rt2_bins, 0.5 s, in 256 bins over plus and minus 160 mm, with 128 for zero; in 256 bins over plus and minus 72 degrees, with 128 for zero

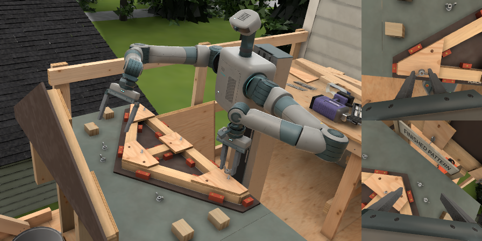R 728 57 162, 38 17 -91, 67 -73 15, 128. L 353 436 104, 0 0 -100, 45 -90 0, 43. Base. Camera 1085 1395 977, -40 -77 -49, -91 41 9

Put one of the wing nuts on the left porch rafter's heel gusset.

0 128 128 128 128 128 128 1 124 128 120 128 128 128 190 128 128 128
